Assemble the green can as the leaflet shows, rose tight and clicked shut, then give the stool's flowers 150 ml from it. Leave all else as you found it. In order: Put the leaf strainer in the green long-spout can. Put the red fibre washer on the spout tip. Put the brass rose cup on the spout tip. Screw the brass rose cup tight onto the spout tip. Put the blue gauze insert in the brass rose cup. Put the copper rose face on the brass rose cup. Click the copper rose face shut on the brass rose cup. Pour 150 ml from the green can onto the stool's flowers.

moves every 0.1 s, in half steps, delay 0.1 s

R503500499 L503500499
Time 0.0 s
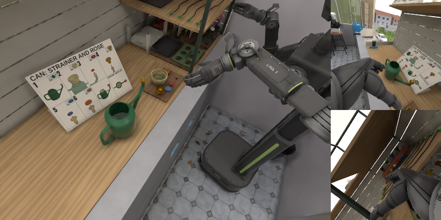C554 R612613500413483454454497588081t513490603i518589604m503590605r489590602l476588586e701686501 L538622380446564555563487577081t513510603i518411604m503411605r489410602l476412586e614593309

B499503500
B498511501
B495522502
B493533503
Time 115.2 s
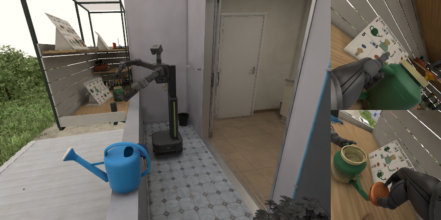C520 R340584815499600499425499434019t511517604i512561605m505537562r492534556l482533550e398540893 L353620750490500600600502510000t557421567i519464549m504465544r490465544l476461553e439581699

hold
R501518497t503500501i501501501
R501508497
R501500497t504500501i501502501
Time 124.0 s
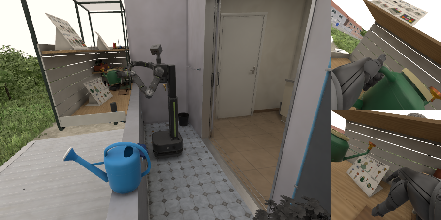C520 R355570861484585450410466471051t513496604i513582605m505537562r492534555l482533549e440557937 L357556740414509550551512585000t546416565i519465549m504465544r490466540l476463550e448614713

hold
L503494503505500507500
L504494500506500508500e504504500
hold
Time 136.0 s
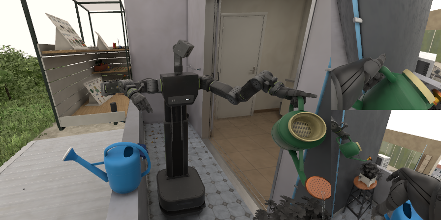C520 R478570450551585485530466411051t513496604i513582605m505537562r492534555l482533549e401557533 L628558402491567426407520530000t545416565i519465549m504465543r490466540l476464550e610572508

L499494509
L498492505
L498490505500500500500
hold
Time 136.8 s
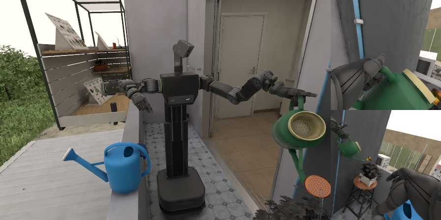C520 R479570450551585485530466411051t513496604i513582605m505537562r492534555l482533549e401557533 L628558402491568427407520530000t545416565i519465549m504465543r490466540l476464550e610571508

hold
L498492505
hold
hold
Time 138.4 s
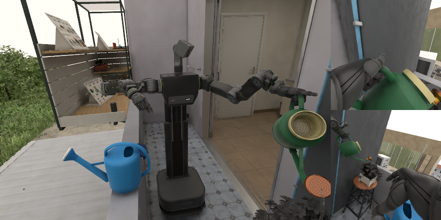C520 R479570450551585485530466411051t513496604i513582605m505537562r492534555l482533549e401557533 L628557402492568428407521531000t545416565i519465549m504465543r490466540l476464550e609570507

L500494506498500501500
L498492505
hold
L498492505498500501500
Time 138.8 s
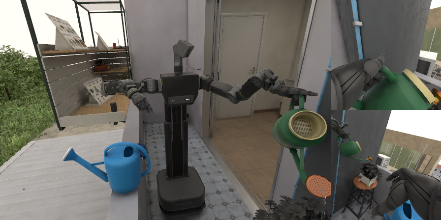C520 R479570450551585485530466411051t513496604i513582605m505537562r492534555l482533549e401557533 L628556402492569428407521531000t545416565i519465549m504465543r490466540l476464550e609569507

hold
hold
L500492504498500501500
hold
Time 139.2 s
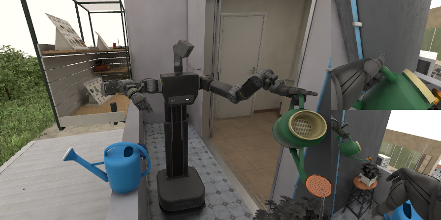C520 R479570450551585485530466411051t513496604i513582605m505537562r492534555l482533549e401557533 L628556402492569428407521531000t545416565i519465549m504465543r490466540l476464550e609569507

hold
L498492505498500501500
hold
hold
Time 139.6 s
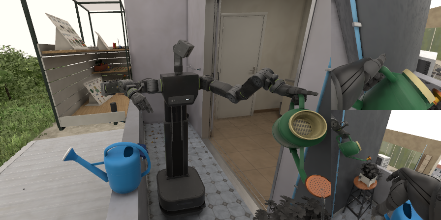C520 R479570450551585485530466411051t513496604i513582605m505537562r492534555l482533549e401557533 L628556402492569428407521531000t545416565i519465549m504465543r490466540l476464550e609569507

L500494504498500501500
hold
L498492505
L498492505498500501500
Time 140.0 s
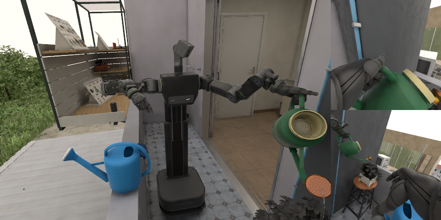C520 R479570450551585485530466411051t513496604i513582605m505537562r492534555l482533549e401557533 L628556401492569429407521531000t545416565i519465549m504465543r490466540l476464550e609568507

hold
hold
hold
L500492504498500501500
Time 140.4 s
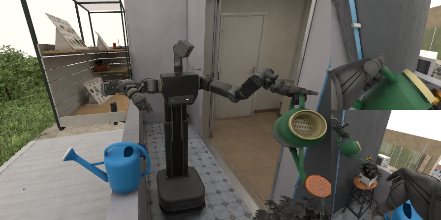C520 R479570450551585485530466411051t513496604i513582605m505537562r492534555l482533549e401557533 L628556401492570429407521531000t545416565i519465549m504465543r490466540l476464550e608568507

hold
hold
L498494505
L498512505491500504500
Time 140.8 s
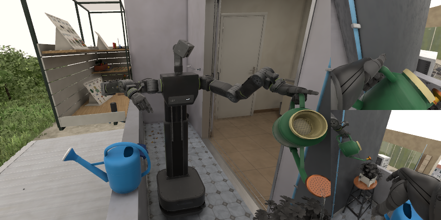C520 R479570450551585485530466411051t513496604i513582605m505537562r492534555l482533549e401557533 L628555401492570429407521531000t545416565i519465549m504465543r490466540l476464550e608567507

L500544506477500507500e526562520
L499566503464500513500
L498564494457500516500
L494544490463502515500
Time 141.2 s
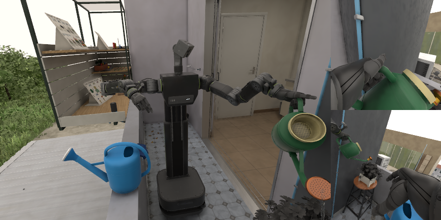C520 R479570450551585485530466411051t513496604i513582605m505537562r492534555l482533549e401557533 L628563401489560421406520528000t545416565i519465549m504465543r490466540l476464550e612579510

L493520494476500510500
hold
L498496505494500502500
hold
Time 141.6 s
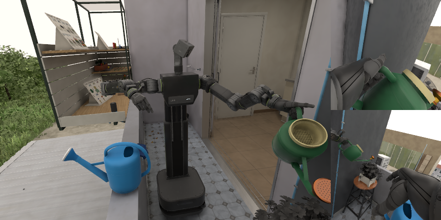C520 R478570450551585485530466411051t513496604i513582605m505537562r492534555l482533549e401557533 L627567399486549414405519526000t545416565i519465549m504465543r490466540l476464550e611584511

hold
hold
hold
hold
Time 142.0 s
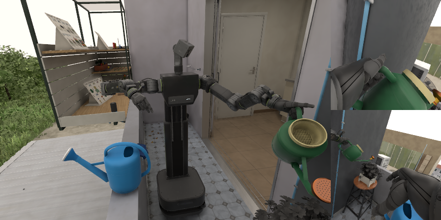C520 R479570450551585485530466411051t513496604i513582605m505537562r492534555l482533549e401557533 L627567399486549414405519526000t545416565i519465549m504465543r490466540l476464550e611583511

hold
hold
hold
hold
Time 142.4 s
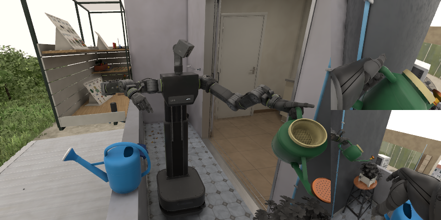C520 R479570450551585485530466411051t513496604i513582605m505537562r492534555l482533549e401557533 L627567399486549414405519526000t545416565i519465549m504465543r490466540l476464550e611583511

hold
hold
hold
hold
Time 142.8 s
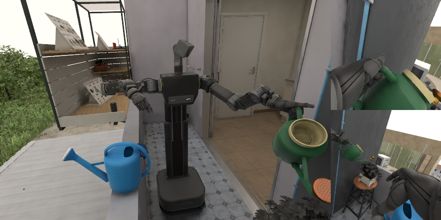C520 R479570450551585485530466411051t513496604i513582605m505537562r492534555l482533549e401557533 L627567399486549414405519526000t545416565i519465549m504465543r490466540l476464550e611583511

hold
hold
hold
hold
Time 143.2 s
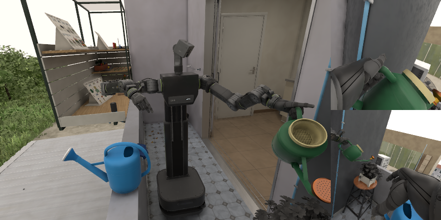C520 R479570450551585485530466411051t513496604i513582605m505537562r492534555l482533549e401557533 L627567399486549414405519526000t545416565i519465549m504465543r490466540l476464550e611583511

hold
hold
hold
hold
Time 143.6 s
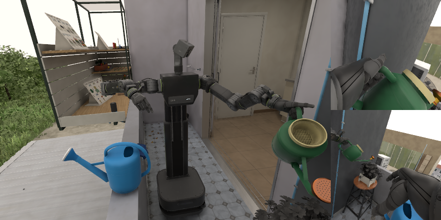C520 R479570450551585485530466411051t513496604i513582605m505537562r492534555l482533549e401557533 L627567399486549414405519526000t545416565i519465549m504465543r490466540l476464550e611583511

hold
hold
hold
hold
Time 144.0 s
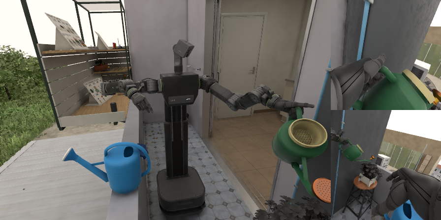C520 R479570450551585485530466411051t513496604i513582605m505537562r492534555l482533549e401557533 L627567399486549414405519526000t545416565i519465549m504465543r490466540l476464550e611583511

hold
hold
hold
hold
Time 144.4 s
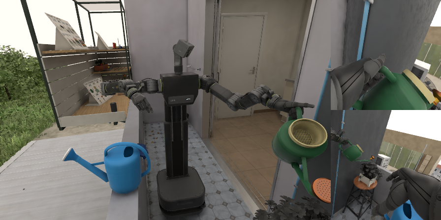C520 R479570450551585485530466411051t513496604i513582605m505537562r492534555l482533549e401557533 L627567399486549414405519526000t545416565i519465549m504465543r490466540l476464550e611583511

hold
hold
hold
hold
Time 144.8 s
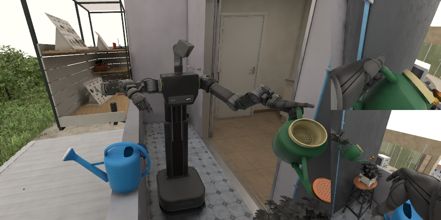C520 R479570450551585485530466411051t513496604i513582605m505537562r492534555l482533549e401557533 L627567399486549414405519526000t545416565i519465549m504465543r490466540l476464550e611583511

hold
hold
hold
hold
